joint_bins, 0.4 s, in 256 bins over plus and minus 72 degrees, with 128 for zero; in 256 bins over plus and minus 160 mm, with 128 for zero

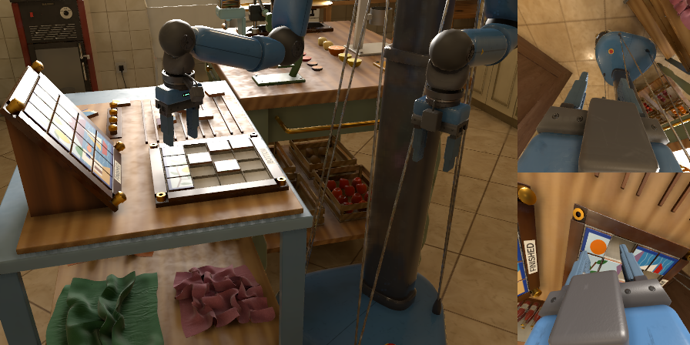R joints 3 7 102 -4 -108 87, 474 -251 949, 1 -7 -100, -100 2 -1, 56. L joints 4 -41 139 0 -99 -4, 190 223 949, 0 0 -100, 0 -100 0, 56. Torso joints 796. Base. Camera 1085 626 1399, -62 -63 -46, -71 70 -1

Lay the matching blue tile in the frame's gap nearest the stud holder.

154 111 147 127 133 67 153 128 128 128 128 128 128 153 128 128 128 128
